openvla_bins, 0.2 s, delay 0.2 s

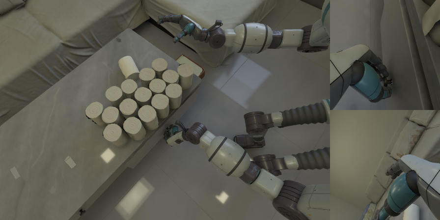R 16 -385 812, -87 39 -31, -48 -83 29, 119, tips 21 -14 152, 30 130 154, 6 130 155. L 28 123 1039, -22 -35 91, 50 -84 -21, 26, tips 22 -36 153, 30 -83 155, 6 -81 154. Camera 1317, -4 -38 -92

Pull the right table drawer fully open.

128 128 128 128 128 128 255 128 128 128 128 128 128 128 128 128 130 130 127 128 128 128 11 129 117 125 127 136 125 128 132 127
